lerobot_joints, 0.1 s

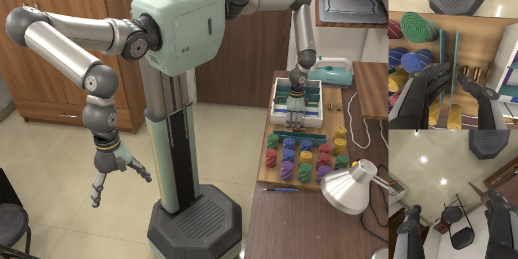R joints -12 119 2 106 -72 24 23, 420 -524 1187, 0 0 -100, 0 100 0, 126, tips 0 -75 145, 23 74 147, 0 74 147, -23 74 147. L joints 52 78 -96 116 -46 -22 64, 333 365 867, 8 -9 -99, -58 81 -12, 14, tips 0 17 145, 23 -15 146, 0 -15 147, -23 -15 146. Torso joints 886. Base. Camera 1081 -757 1880, -63 47 -61, 64 76 -7
{"right_j1.pos": -11.7, "right_j2.pos": 118.7, "right_j3.pos": 2.5, "right_j4.pos": 105.6, "right_j5.pos": -71.7, "right_j6.pos": 24.2, "right_j7.pos": 23.1, "right_grip.pos": 100, "right_thumb_x.pos": 0.0, "right_thumb_y.pos": -75.3, "right_thumb_z.pos": 145.1, "right_index_x.pos": 23.0, "right_index_y.pos": 73.6, "right_index_z.pos": 146.7, "right_middle_x.pos": 0.0, "right_middle_y.pos": 73.6, "right_middle_z.pos": 146.7, "right_ring_x.pos": -23.0, "right_ring_y.pos": 73.6, "right_ring_z.pos": 146.7, "left_j1.pos": 52.3, "left_j2.pos": 78.0, "left_j3.pos": -95.8, "left_j4.pos": 116.5, "left_j5.pos": -46.0, "left_j6.pos": -22.1, "left_j7.pos": 63.7, "left_grip.pos": 11, "left_thumb_x.pos": 0.0, "left_thumb_y.pos": 17.2, "left_thumb_z.pos": 144.8, "left_index_x.pos": 23.0, "left_index_y.pos": -15.0, "left_index_z.pos": 146.5, "left_middle_x.pos": 0.0, "left_middle_y.pos": -14.7, "left_middle_z.pos": 146.6, "left_ring_x.pos": -23.0, "left_ring_y.pos": -14.9, "left_ring_z.pos": 146.4, "t1.pos": 886.2, "forward.pos": 0.0, "left.pos": 0.0, "turn_left.pos": 0.0}

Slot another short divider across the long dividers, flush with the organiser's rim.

{"right_j1.pos": -11.7, "right_j2.pos": 118.7, "right_j3.pos": 2.5, "right_j4.pos": 105.6, "right_j5.pos": -71.7, "right_j6.pos": 24.2, "right_j7.pos": 23.2, "right_grip.pos": 100, "right_thumb_x.pos": 0.0, "right_thumb_y.pos": -75.3, "right_thumb_z.pos": 145.1, "right_index_x.pos": 23.0, "right_index_y.pos": 73.6, "right_index_z.pos": 146.8, "right_middle_x.pos": 0.0, "right_middle_y.pos": 73.6, "right_middle_z.pos": 146.8, "right_ring_x.pos": -23.0, "right_ring_y.pos": 73.6, "right_ring_z.pos": 146.8, "left_j1.pos": 51.3, "left_j2.pos": 77.1, "left_j3.pos": -96.2, "left_j4.pos": 115.7, "left_j5.pos": -44.7, "left_j6.pos": -22.7, "left_j7.pos": 63.2, "left_grip.pos": 11, "left_thumb_x.pos": 0.0, "left_thumb_y.pos": 16.9, "left_thumb_z.pos": 144.7, "left_index_x.pos": 23.0, "left_index_y.pos": -15.1, "left_index_z.pos": 146.4, "left_middle_x.pos": 0.0, "left_middle_y.pos": -14.2, "left_middle_z.pos": 146.6, "left_ring_x.pos": -23.0, "left_ring_y.pos": -14.4, "left_ring_z.pos": 146.4, "t1.pos": 886.2, "forward.pos": 0.0, "left.pos": -0.1, "turn_left.pos": 0.0}
